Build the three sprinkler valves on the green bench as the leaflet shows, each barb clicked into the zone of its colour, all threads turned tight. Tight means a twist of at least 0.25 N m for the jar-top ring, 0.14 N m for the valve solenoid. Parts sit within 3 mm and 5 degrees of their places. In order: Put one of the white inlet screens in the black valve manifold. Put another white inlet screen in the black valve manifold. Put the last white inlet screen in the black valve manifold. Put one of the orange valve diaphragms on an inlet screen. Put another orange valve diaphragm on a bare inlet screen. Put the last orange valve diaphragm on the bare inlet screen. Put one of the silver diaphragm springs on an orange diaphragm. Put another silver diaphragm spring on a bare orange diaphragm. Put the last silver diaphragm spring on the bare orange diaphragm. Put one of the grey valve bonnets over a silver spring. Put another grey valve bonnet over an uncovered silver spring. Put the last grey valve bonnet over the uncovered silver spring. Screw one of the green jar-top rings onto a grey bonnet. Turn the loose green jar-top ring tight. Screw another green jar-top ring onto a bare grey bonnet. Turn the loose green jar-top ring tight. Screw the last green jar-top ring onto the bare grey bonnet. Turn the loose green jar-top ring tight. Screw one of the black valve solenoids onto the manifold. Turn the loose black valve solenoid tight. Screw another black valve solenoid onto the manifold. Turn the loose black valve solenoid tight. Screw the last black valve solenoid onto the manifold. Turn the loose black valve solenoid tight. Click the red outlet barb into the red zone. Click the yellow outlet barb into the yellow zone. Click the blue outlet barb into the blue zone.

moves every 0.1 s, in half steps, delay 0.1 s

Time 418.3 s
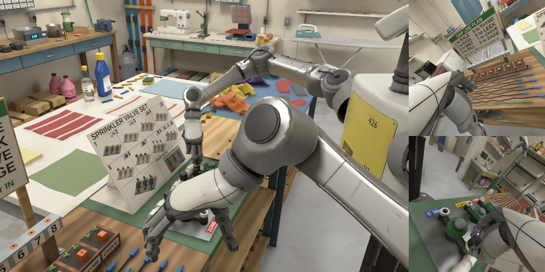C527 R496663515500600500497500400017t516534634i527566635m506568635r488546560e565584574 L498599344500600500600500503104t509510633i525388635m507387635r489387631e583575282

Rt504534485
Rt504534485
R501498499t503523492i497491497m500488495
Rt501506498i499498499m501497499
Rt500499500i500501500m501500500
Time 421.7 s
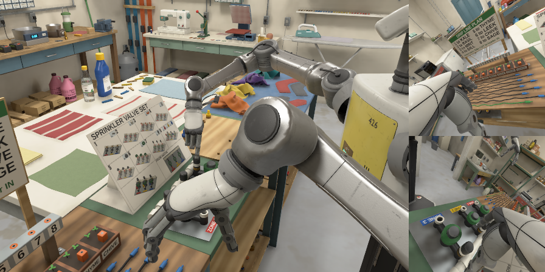C527 R496653514500600500495500400068t509494634i518610635m507547585r489544571e567579575 L498599344500600500600500503104t509510633i525388635m507387635r489387631e583575282

Rm500499497
Ri499499500
R501498499500480500500
R503498500500452500500
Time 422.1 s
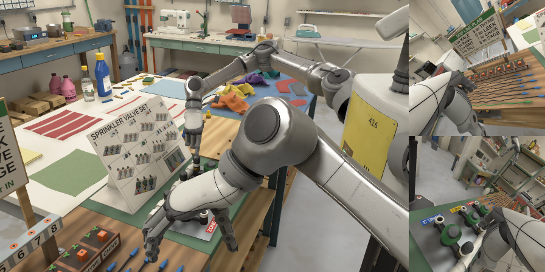C527 R496653514500600500497500400071t509490633i516609635m507547581r489544571e567579575 L498599344500600500600500503104t509510633i525388635m507387635r489387631e583575282

R501498499500428500500i500503499
R501498499500412500500t500502500i500502499e428516456
R501490507501404499500t501506501i500499500
R502478520503400500500t501508501i500495500
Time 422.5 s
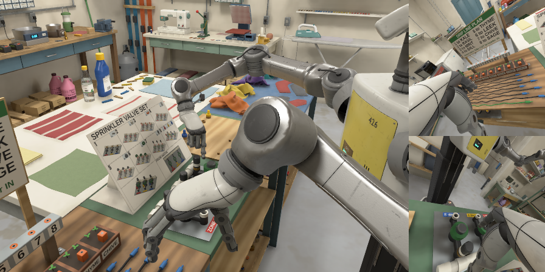C527 R496653515499600499552499414069t509492633i516607636m507547581r489544571e557582569 L498599344500600500600500503104t509510633i525388635m507387635r489387631e583574282

R503474547503400500500t502510500i500494499
R502478575504402499500t502510500i500496499
R502484592503406497500t501509500
R501490600503412497500t501509500i500496499e486458483
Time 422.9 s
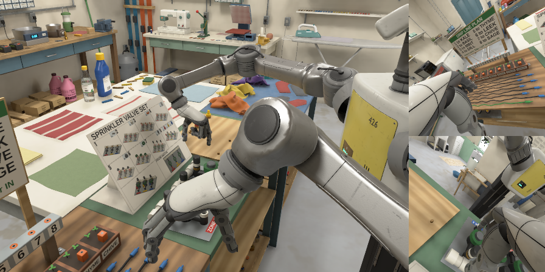C527 R496648530499600498598500480051t511505634i516598636m507547581r489544571e547579561 L498599344500600500600500503104t509510633i525388635m506387635r489387631e583574282

R501494603504416499500t502510500i500493499e493444487
R501494603504420502500t502510500i500490500e508454500
R503496605504422502500t502510500i500490500e518466510
R503498605504422499500t501509500i500489500
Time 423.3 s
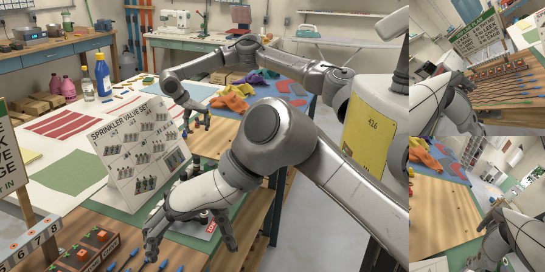C527 R496648549500600498594501534037t513515634i516590636m507547581r489544571e548571561 L498599344500600500600500503104t509510633i525388635m507387635r489387631e583575282

R503496605503422500500t501508500i500489500
R503496605504422502500t501507500i500489500
R503498605504420502500t501507500i500495500
R501498603501420501500t500501500i500495500
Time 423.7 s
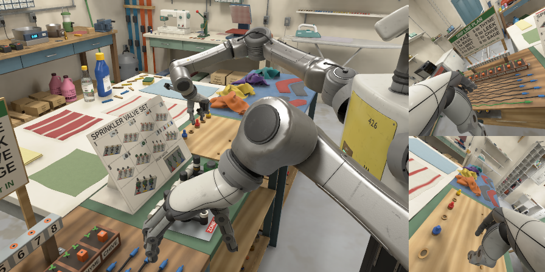C527 R496648572501600499559501581020t514525634i516577636m507547581r489544571e557565567 L498599344500600500600500503104t509510633i525388635m507387635r489387631e583575282

R503496602501422501500t501503500i500497500
R504496603503422503500t500504499i501493499m500500499
R503500605503422503500t500499500i500499500m500501500
R501506603501422501500t500500501
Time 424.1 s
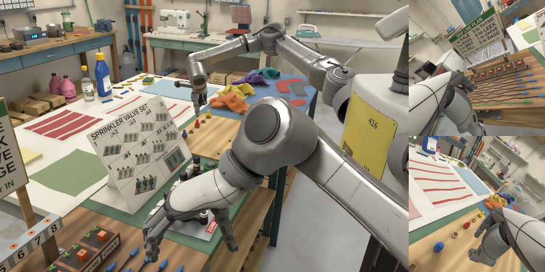C527 R496648595501600499503501600014t515529634i517571635m507547580r489544571e572562575 L498599344500600500600500503104t509510633i525388635m507387635r489387631e583575282

R503516596500426503500t500500501i499502500
R505526586501434504500t500501500
R504536568501448504500
R503546550501464504500
